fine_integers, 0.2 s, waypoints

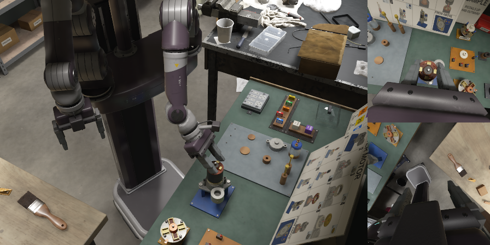R 283 -333 354, 0 0 -100, -26 -97 0, 94. L 483 -9 175, 56 25 -79, 41 -91 0, 43. Base. Camera 1002 -486 1119, -56 39 -73, 60 80 -4
28299,-33298,35430,31131,-4139,-44,9400,48281,-931,17451,-27862,-5943,-9614,4342,0,0,0

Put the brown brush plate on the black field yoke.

28322,-33303,35430,31127,-4138,-45,9400,48260,-858,16979,-27886,-5942,-9584,3850,3,-7,-2
